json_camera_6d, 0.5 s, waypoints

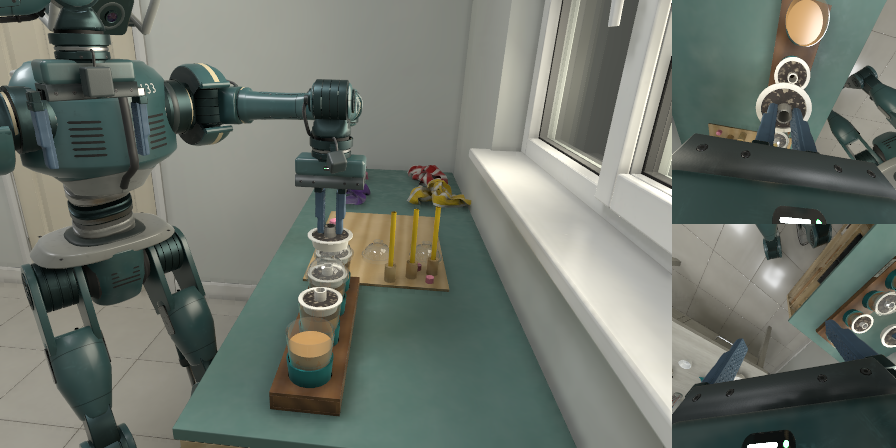R -326 -99 632, -1 93 36, 70 -25 67, 110. L -10 3 783, -2 93 37, -99 -6 11, 20. Base. Camera 530, 1 -93 -36
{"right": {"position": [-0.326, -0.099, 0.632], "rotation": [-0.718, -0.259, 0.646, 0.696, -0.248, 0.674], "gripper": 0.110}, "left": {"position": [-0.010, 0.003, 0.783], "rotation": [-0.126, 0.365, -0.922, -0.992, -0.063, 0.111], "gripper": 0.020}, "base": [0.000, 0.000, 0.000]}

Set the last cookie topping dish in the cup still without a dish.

{"right": {"position": [-0.327, -0.099, 0.632], "rotation": [-0.718, -0.259, 0.646, 0.696, -0.248, 0.674], "gripper": 0.110}, "left": {"position": [-0.035, 0.039, 0.702], "rotation": [-0.127, 0.360, -0.924, -0.992, -0.059, 0.113], "gripper": 0.000}, "base": [0.000, 0.000, 0.000]}
